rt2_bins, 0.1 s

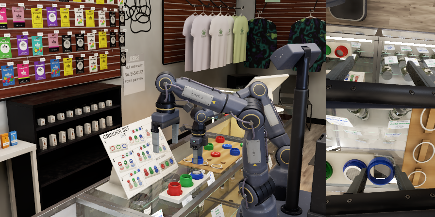R 438 -16 83, 0 0 -100, 15 -99 0, 55. L 309 472 323, 0 0 -100, 0 100 0, 110. Base. Camera -368 1510 748, 54 -81 -23, -83 -55 0

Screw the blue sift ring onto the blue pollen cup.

0 123 141 127 128 128 166 150 128 128 128 128 128 128 0 128 128 128
